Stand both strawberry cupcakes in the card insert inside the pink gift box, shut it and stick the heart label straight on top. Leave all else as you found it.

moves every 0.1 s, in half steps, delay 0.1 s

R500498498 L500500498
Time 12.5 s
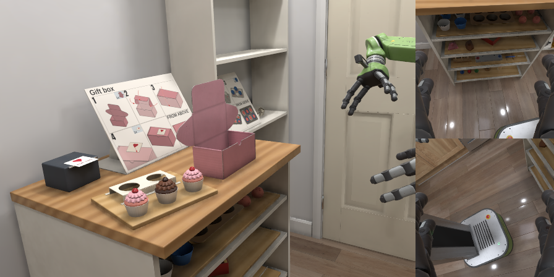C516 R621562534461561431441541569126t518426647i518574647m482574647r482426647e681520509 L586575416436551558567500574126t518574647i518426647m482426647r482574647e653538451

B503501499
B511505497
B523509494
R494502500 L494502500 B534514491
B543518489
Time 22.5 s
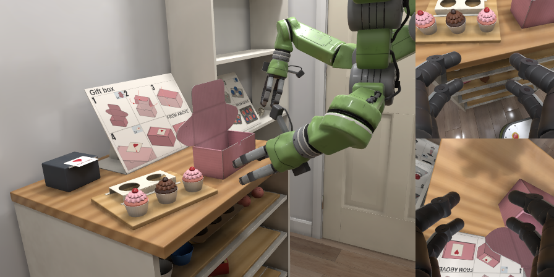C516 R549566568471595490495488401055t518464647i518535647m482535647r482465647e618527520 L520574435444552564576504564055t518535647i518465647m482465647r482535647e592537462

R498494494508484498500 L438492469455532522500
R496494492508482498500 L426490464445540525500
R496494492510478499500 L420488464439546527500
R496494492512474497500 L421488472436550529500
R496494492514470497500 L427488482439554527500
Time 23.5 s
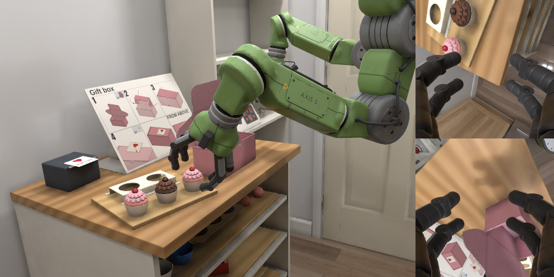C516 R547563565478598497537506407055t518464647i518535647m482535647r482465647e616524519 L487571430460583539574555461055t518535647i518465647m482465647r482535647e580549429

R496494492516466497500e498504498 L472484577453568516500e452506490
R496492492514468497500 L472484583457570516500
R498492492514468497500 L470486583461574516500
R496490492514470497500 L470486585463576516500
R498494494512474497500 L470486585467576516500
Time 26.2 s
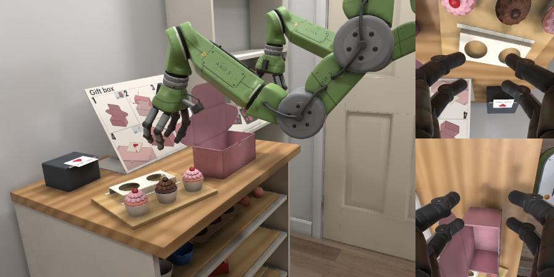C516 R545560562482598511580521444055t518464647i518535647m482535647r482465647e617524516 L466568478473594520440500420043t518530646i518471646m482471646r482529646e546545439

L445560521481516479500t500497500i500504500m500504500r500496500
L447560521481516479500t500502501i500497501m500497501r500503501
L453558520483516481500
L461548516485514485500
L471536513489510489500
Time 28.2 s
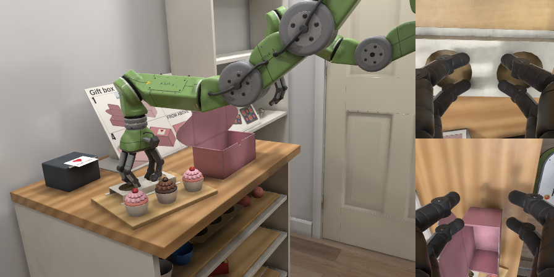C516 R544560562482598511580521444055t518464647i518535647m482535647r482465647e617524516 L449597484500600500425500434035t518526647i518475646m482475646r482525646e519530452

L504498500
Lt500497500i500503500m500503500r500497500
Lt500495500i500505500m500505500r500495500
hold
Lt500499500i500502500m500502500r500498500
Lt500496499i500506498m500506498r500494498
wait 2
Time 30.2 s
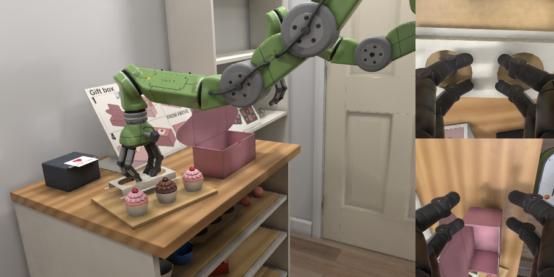C516 R544560562482598511580521444055t518464647i518535647m482535647r482465647e617524516 L449592484500600500425500433027t518522646i518479646m482479646r482521646e520531451

L573436446500480498500e554538469
L585448440500476498500e562538465
L596460457500476498500
L597466485498478498500
L593480531498486498500
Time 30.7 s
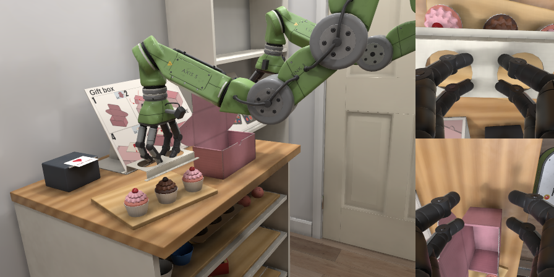C516 R544560562482598511580521444055t518464647i518535647m482535647r482465647e617524516 L467576472499600501438500422027t518522646i518479646m482479646r482521646e535539443

L581490570
L571498592
L565500597
L563498597500498498500
L563498597
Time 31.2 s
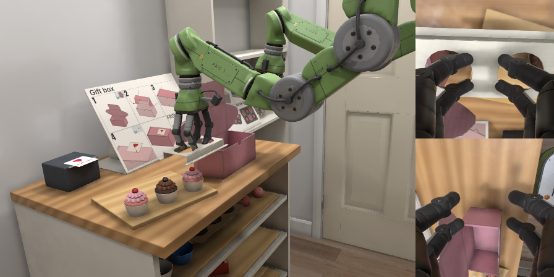C516 R544560562482598511580521444055t518464647i518535647m482535647r482465647e617524516 L487574488499600500443499418027t518522646i518479646m482479646r482521646e546538446

L565500597
L563500597
L557502597
L549504593
L538504576
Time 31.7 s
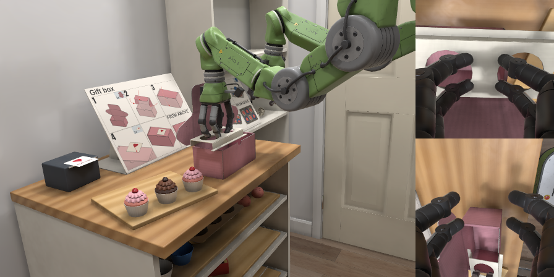C516 R545560562482598511580521444055t518464647i518535647m482535647r482465647e617524516 L503574514500600499444499417027t518522646i518479646m482479646r482521646e549535457

L525504555
L513502527
hold
hold
L500498496
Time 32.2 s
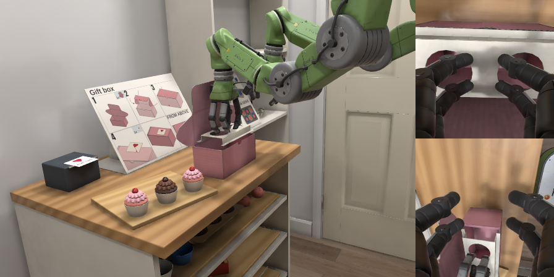C516 R545560563482598511580521444055t518464647i518535647m482535647r482465647e617524516 L509575526500600499444500417027t518522646i518479646m482479646r482521646e549533464

hold
hold
hold
L498500498
hold
hold
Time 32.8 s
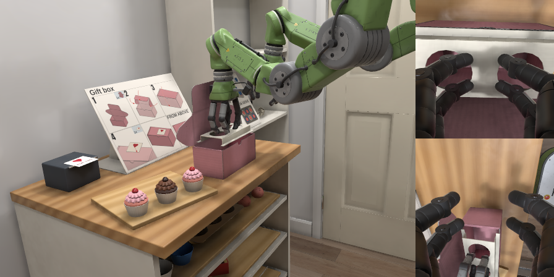C516 R545560563482598511580521444055t518464647i518535647m482535647r482465647e617524516 L509576526500600500444500417027t518522646i518479646m482479646r482521646e549533464

hold
L498502500
L496510502
L496518502
L498522498
L500526498
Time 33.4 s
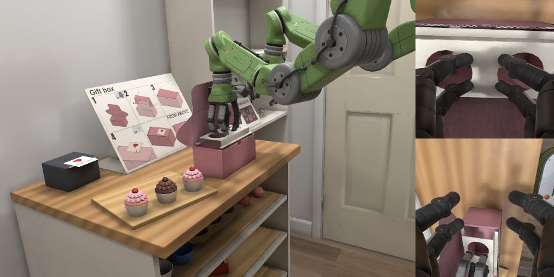C516 R545560562482598511580521444055t518464647i518535647m482535647r482465647e617524516 L508578527500600500444500417027t518522646i518479646m482479646r482521646e549534464

L502532498
L502542498
L502550498
L500556498
L500556498
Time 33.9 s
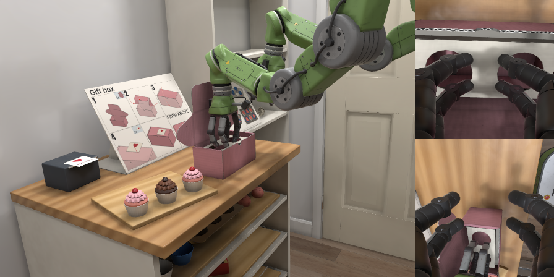C516 R545560562482598511580521444055t518464647i518535647m482535647r482465647e617524516 L508588527500600500444500417027t518522646i518479646m482479646r482521646e549537463

L502550498
L502540498
L502524498
hold
hold
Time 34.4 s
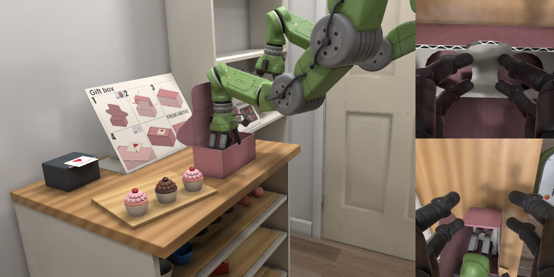C516 R544560562482598511580521444055t518464647i518535647m482535647r482465647e617524516 L508599527500600500444500417027t518522646i518479646m482479646r482521646e550540462

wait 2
Li500504499m500504499r500496499
Lt500499500i500501500m500501500r500499500
Lt500501500i500499500m500499500r500501500
Lt500502500i500499500m500499500r500501500
Lt500502500i500498500m500498500r500502500
Lt500503500i500497500m500497500r500503500
Lt500505500i500494500m500494500r500506500
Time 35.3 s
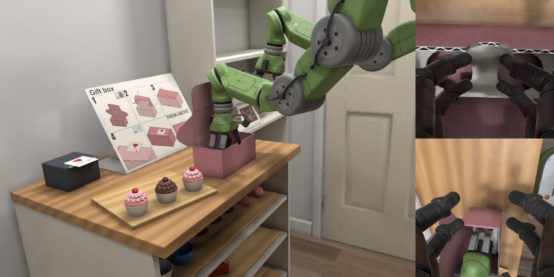C516 R545560562482598511580521444055t518464647i518535647m482535647r482465647e617524516 L508599527500600500444500417031t518524647i518477646m482477646r482523646e550540462

Lt500511500i500489500m500489500r500511500
Lt500511500i500488500m500489500r500511500
Li500491500
hold
Lm500498500
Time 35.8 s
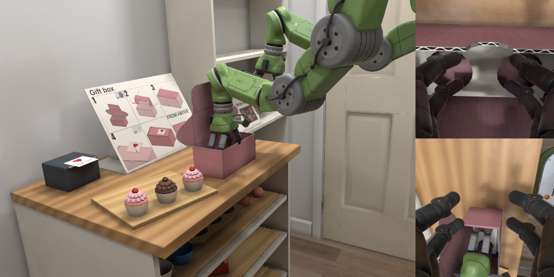C516 R545560562482598511580521444055t518464647i518535647m482535647r482465647e617524516 L508599527500600500444500417055t518536647i518465647m482465646r482535646e550540462

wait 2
L500498498
L500496498
L502492498
L502474498
L502454498
L502434498
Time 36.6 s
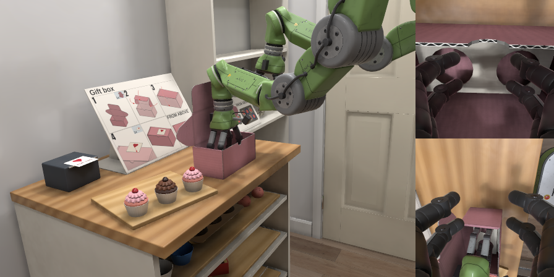C516 R544560562482598511580521444055t518464647i518535647m482535647r482465647e617524516 L508596527500600500444500417057t518537647i518464647m482464646r482536646e550539462

L502422496
L503404488500502500500
L501398478500510500500
L491426447500528500500
L480464419498546498500
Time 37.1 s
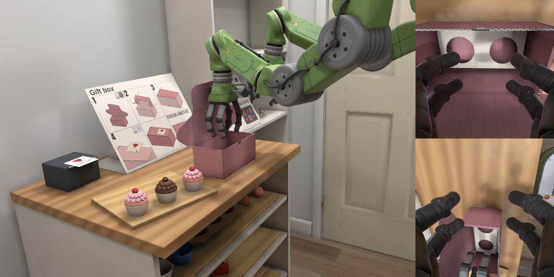C516 R545560563482598511580521444055t518464647i518535647m482535647r482465647e617524516 L508574524499600501440500420057t518537647i518464647m482464646r482536646e550534462

L473488403498556498500
L469496404498558500500
L465500408498558500500
L460502416498558500500
L454502424498558500500
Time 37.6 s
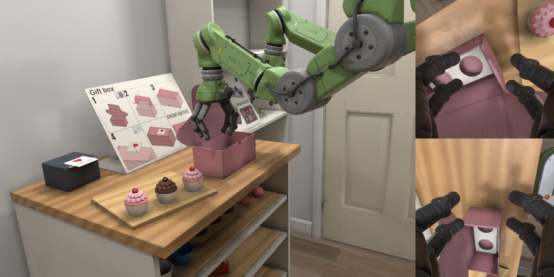C516 R544560562482598511580521444055t518464647i518535647m482535647r482465647e617524516 L500571501500600501409500458057t518537647i518464647m482464646r482536646e551536450

L448502429498558500500
L443504433498558500500
L441506437500556502500
L443520447500552502500
L450536457500544502500
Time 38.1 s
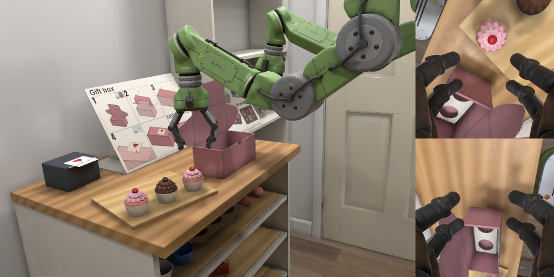C516 R544560562482598511580521444055t518464647i518535647m482535647r482465647e617524516 L485573484500600501400500508057t518537647i518464647m482464646r482536646e546538445

L469544474498526502500
L486542491500510502500
L498526500
Le508468496
hold
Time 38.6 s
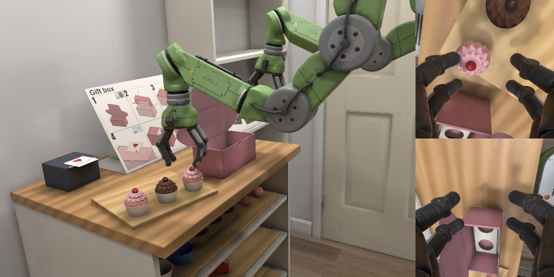C516 R544560562482598511580521444055t518464647i518535647m482535647r482465647e617524516 L479582479500600500403500524057t518537647i518464647m482464646r482536646e543544444

Le506464498
hold
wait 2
L504498500
L504498500e506464498
hold
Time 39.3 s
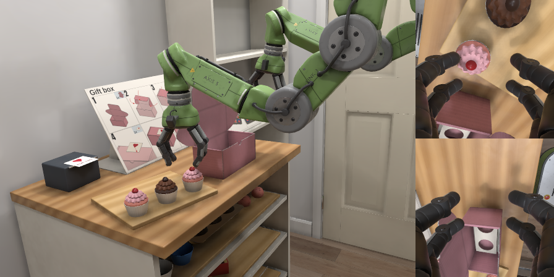C516 R544560562482598511580521444055t518464647i518535647m482535647r482465647e617524516 L479582480500600500403500524057t518537647i518464647m482464646r482536646e543544444

Le504462498
Le504462498
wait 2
Lt500486500i500486500m500486500r500492501
hold
Lt500486500i500486500m500486500r500492501
Lt500491500i500489500m500489500r500491500
Li500492500m500491500r500491500
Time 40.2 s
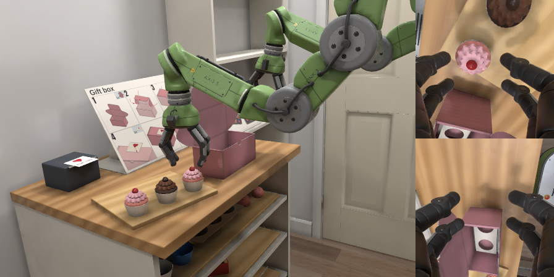C516 R544560562482598511580521444055t518464647i518535647m482535647r482465647e617524516 L479582480500600500403500524056t518523647i518451647m482452647r482529647e543544444

Li500494500r500491499
hold
hold
hold
L500520502498502500500r500499500
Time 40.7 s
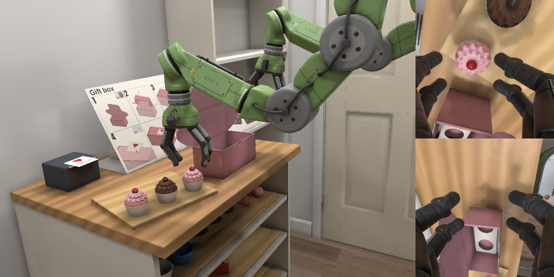C516 R544560562482598511580521444055t518464647i518535647m482535647r482465647e617524516 L479582480500600500403500524059t518518647i518443647m482443647r482519647e543544444

L500540504
L500548502
L500544500
L502540498
L502532500
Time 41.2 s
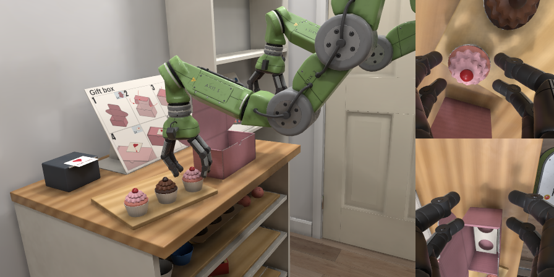C516 R544560562482598511580521444055t518464647i518535647m482535647r482465647e617524516 L479591480500600499403501525059t518518647i518443647m482443647r482518646e544546443

L502518500
hold
hold
hold
Lt500496501i500506501m500506501r500498501
hold
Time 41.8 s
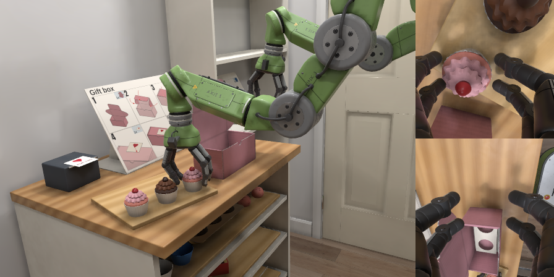C516 R544560562482598511580521444055t518464647i518535647m482535647r482465647e617524516 L479596480500600499403500525059t518518647i518443647m482443647r482518646e545547443

Lt500495501i500506501m500506501r500497501
Lt500493499i500504500m500504500r500496500
Lt500493498m500503500r500496499
Lt500494498i500502500r500495499
Li500502500m500502500r500495499
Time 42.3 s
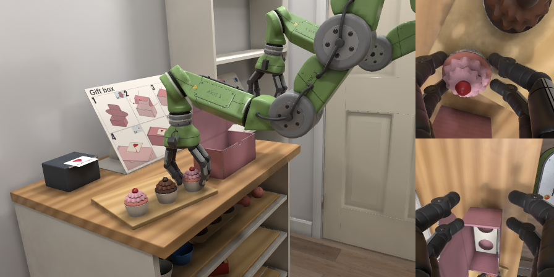C516 R544560562482598511580521444055t518464647i518535647m482535647r482465647e617524516 L479596480500600499403500525044t518509647i518450648m482450648r482514647e545547443

Lt500496498
Lt500495498r500496499
Lt500494499i500503500m500502500r500496499
hold
Lt500496500
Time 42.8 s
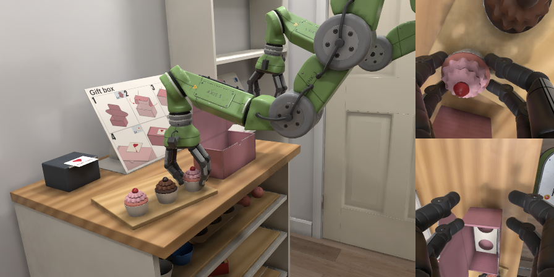C516 R544560562482598511580521444055t518464647i518535647m482535647r482465647e617524516 L479596480500600499403500525040t518506646i518450648m482450647r482508646e545547443

L502494498t500498500
L502470498t500500499i500504500m500503500
L502442500
L502412500
L506398502500498500500t500500499
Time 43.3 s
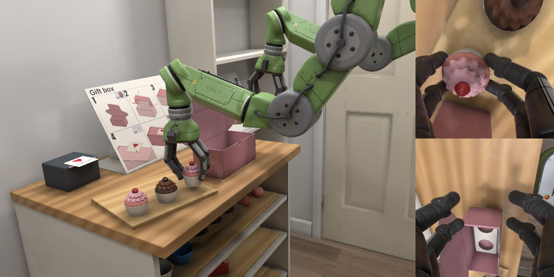C516 R544560562482598511580521444055t518464647i518535647m482535647r482465647e617524516 L479590480500600500403500525040t519506646i518450647m482451647r482507646e544546443

L521410519500482500500t500500499r500498500
L540438538500464498500r500497499
L555466551500452498500i500503500
L559486555500448498500m500501499r500496498
L559498559500446498500t499499500
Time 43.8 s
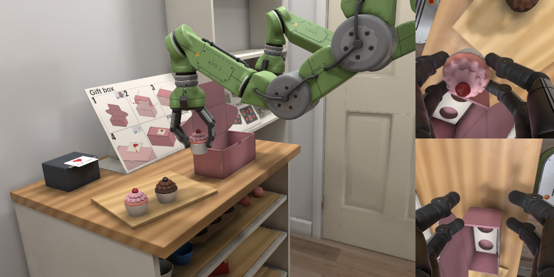C516 R544560562482598511580521444055t518464647i518535647m482535647r482465647e617524516 L485571487500600500400500504040t519507646i518451647m482451647r482506646e545537446

L557500563502444500500
L557502569502444500500
L554502573502444500500
L552502581500446498500
L550502589502446498500
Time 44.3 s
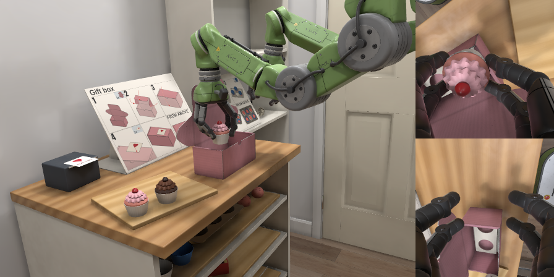C516 R544560562482598511580521444055t518464647i518535647m482535647r482465647e617524516 L500572504499600500410499456040t518507646i518451647m482451646r482506645e551534451

L545504592502446500500
L541504592502450500500
L532504576502460500500
L523502555502472500500
L513500529502486500500
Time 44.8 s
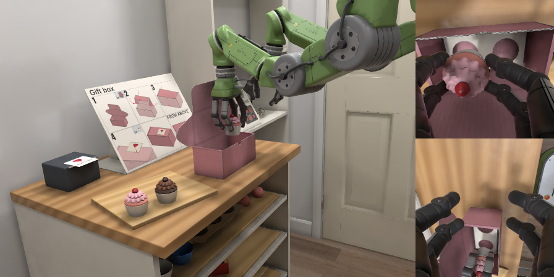C516 R544560563482598511580521444055t518464647i518535647m482535647r482465647e617524516 L511573527500600500438499422040t518507646i518451647m482451646r482505645e551528463

hold
hold
hold
hold
hold
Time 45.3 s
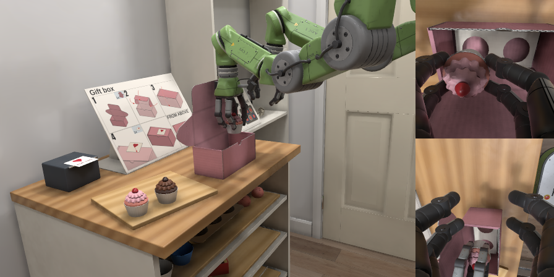C516 R545560562482598511580521444055t518464647i518535647m482535647r482465647e617524516 L513573531500600500443500418040t518507646i518451647m482451646r482505645e551527465

L500500496
hold
Le500470498
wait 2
L496520502
L492542504
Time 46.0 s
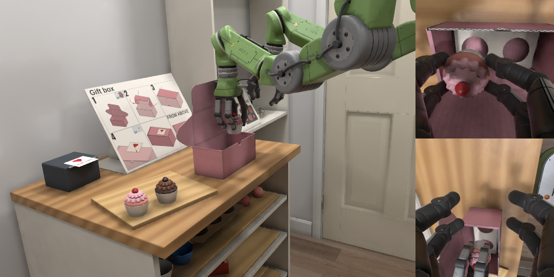C516 R545560562482598511580521444055t518464647i518535647m482535647r482465647e617524516 L512574530500600500443500418040t518507646i518451647m482451646r482505645e551528465

L492558502
L496560500
L500560498
L500552498
L500540496
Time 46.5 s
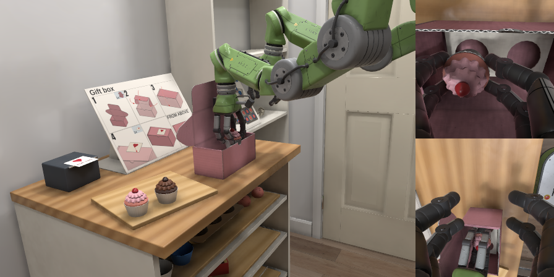C516 R544560563482598511580521444055t518464647i518535647m482535647r482465647e617524516 L511588531500600500443500418040t518507646i518452647m482451646r482505645e550532465

L502528496
L502522498
L500520500
L500512498
hold
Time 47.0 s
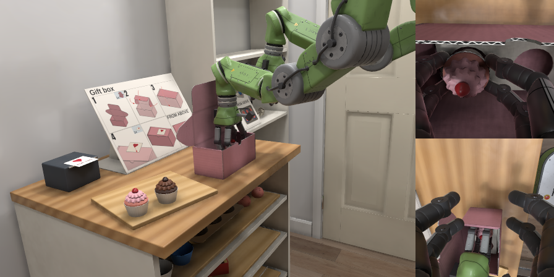C516 R545560562482598511580521444055t518464647i518535647m482535647r482465647e617524516 L511596531500600500443500418040t518507646i518452647m482451646r482505645e551534464

hold
L502498498
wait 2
Lt500503499i500494499m500494499r500503499
hold
Lt500503499i500494499m500494499
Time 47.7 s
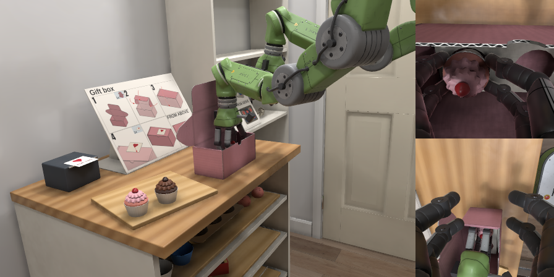C516 R545560562482598511580521444055t518464647i518535647m482535647r482465647e617524516 L511597531500600500443500418040t518507646i518451647m482450646r482505645e551535464

Lt500505501i500496500m500497500r500505502
Lr500506502
Li500498500r500506502
Lt501502501i500498500
Lm500499501
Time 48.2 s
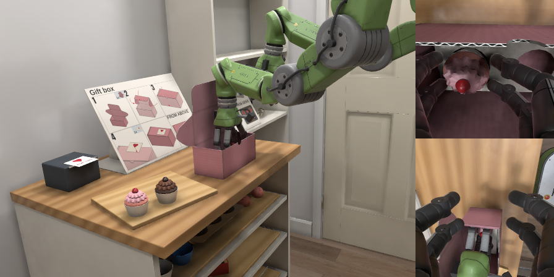C516 R545560562482598511580521444055t518464647i518535647m482535647r482465647e617524516 L511596531500600500443500418053t518513646i518444647m482444646r482512646e551535464

hold
hold
L500476498m500499500
L502452498
L504426498
L505414490
